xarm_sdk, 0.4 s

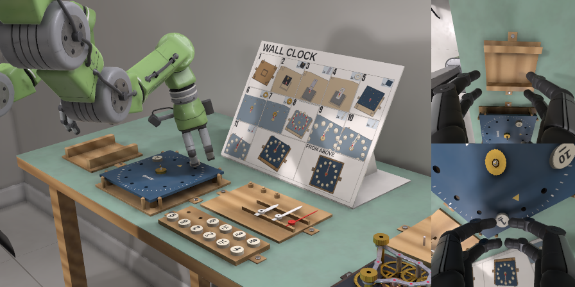R 532 0 42, 16 -10 -98, 54 84 0, 17, tips 19 -17 131, 18 16 131, -18 9 128, -18 -10 128. L 426 306 94, 0 0 -100, 100 0 0, 80, tips 18 48 147, 18 -48 147, -18 -48 146, -18 48 146. Base. Camera -297 -1075 588, 59 73 -35, 76 -64 -6
right.set_servo_cartesian([532.3, -0.3, 42.0, 179.9, 10.8, 147.0])
right.set_gripper_position(116)
right.move_thumb(18.7, -17.3, 131.4)
right.move_index(18.4, 15.9, 131.3)
right.move_middle(-18.4, 9.4, 128.5)
right.move_ring(-18.4, -9.7, 128.4)
left.set_servo_cartesian([425.6, 305.6, 93.6, -179.9, -0.1, 90.2])
left.set_gripper_position(537)
left.move_thumb(18.4, 47.7, 146.5)
left.move_index(18.4, -48.0, 146.7)
left.move_middle(-18.4, -47.9, 146.4)
left.move_ring(-18.4, 47.8, 146.5)
base.move(0.0, 0.0, 0.0)

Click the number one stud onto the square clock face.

right.set_servo_cartesian([532.4, -0.4, 42.0, 179.9, 10.8, 147.0])
right.set_gripper_position(15)
right.move_thumb(18.4, -9.2, 127.3)
right.move_index(18.4, 3.9, 125.5)
right.move_middle(-18.4, 3.7, 125.8)
right.move_ring(-18.4, -5.2, 125.7)
left.set_servo_cartesian([425.7, 305.5, 93.5, -179.8, 0.0, 90.2])
left.set_gripper_position(540)
left.move_thumb(18.4, 47.8, 146.5)
left.move_index(18.4, -48.3, 146.7)
left.move_middle(-18.4, -47.5, 146.4)
left.move_ring(-18.4, 47.9, 146.4)
base.move(0.1, -0.1, 0.0)
